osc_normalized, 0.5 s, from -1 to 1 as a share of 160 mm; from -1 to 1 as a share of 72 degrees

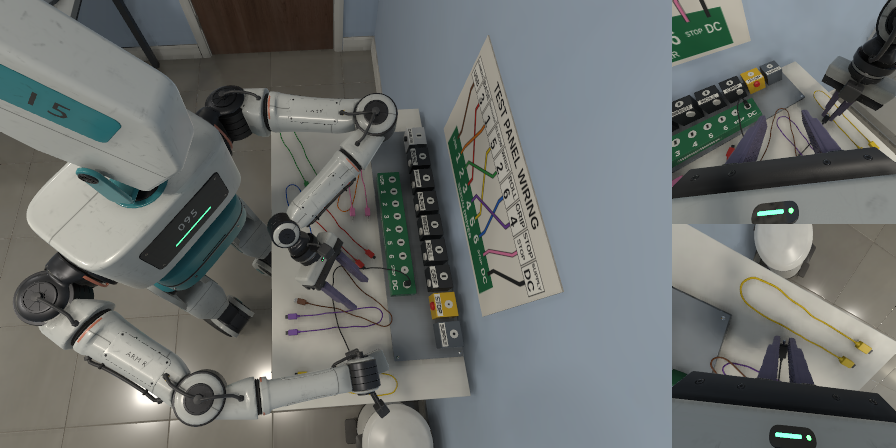R 568 -26 35, -4 4 -100, -55 -83 -2, 15. L 471 115 172, 73 4 -68, 17 -98 13, 65. Base. Camera 517 -52 1069, -20 30 -93, 83 56 1

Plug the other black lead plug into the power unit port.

[-0.240, 0.178, 0.330, 0.275, 0.271, -0.120, 1.00, -0.255, -0.390, -0.025, -0.271, -0.100, 0.345, -0.02, 0.000, 0.000, 0.000]
